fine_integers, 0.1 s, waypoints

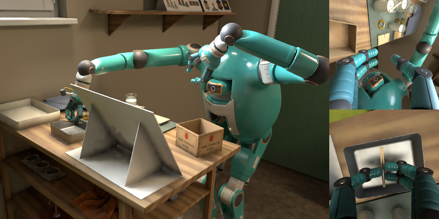R 763 -267 62, 33 -1 -94, -5 -100 0, 2, tips 0 -12 130, 12 7 130, -12 7 131. L 441 116 302, -5 -71 -70, 12 -70 71, 26, tips 0 23 145, 12 -21 147, -12 -21 147. Base. Camera 1279 912 546, -63 -71 -32, -76 65 4
76323,-26666,6217,30913,-725,5201,156,0,-1155,12957,1151,715,12999,-1151,707,13052,44145,11645,30204,23442,1183,-1143,2610,0,2269,14517,1151,-2052,14672,-1152,-2052,14672,0,0,0

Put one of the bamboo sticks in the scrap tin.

76547,-26597,2537,30966,-655,5291,0,0,-880,12829,1151,580,12920,-1152,357,12878,44153,11701,30288,23454,1159,-1113,2732,0,2272,14506,1152,-2089,14682,-1152,-2089,14682,4,-38,2
